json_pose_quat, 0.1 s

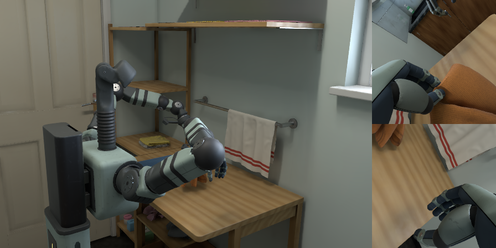R 398 -195 189, -1 -2 -100, 95 32 -1, 34, tips 13 16 104, 18 62 105, 3 63 105, -10 63 102. L 501 84 210, 2 -10 -100, -22 97 -10, 0, tips 16 -41 101, 19 -51 106, 5 -46 104, -11 -42 102. Base. Camera -437 -1176 726, 56 79 -25, 82 -58 1
{"right": {"position": [0.398, -0.195, 0.189], "rotation": [0.001, 0.581, 0.813, -0.009], "gripper": 0.034, "thumb": [0.013, 0.016, 0.104], "index": [0.018, 0.062, 0.105], "middle": [0.003, 0.063, 0.105], "ring": [-0.010, 0.063, 0.102]}, "left": {"position": [0.501, 0.084, 0.210], "rotation": [0.003, -0.109, 0.993, -0.049], "gripper": 0.000, "thumb": [0.016, -0.041, 0.101], "index": [0.019, -0.051, 0.106], "middle": [0.005, -0.046, 0.104], "ring": [-0.011, -0.042, 0.102]}, "base": [0.000, 0.000, 0.000]}

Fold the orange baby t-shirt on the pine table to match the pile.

{"right": {"position": [0.397, -0.196, 0.189], "thumb": [0.012, 0.016, 0.104], "index": [0.018, 0.063, 0.105]}, "left": {"position": [0.504, 0.100, 0.220], "rotation": [0.020, -0.186, 0.980, -0.073], "thumb": [0.018, -0.067, 0.083], "index": [0.016, -0.024, 0.093], "middle": [0.004, -0.036, 0.099]}}
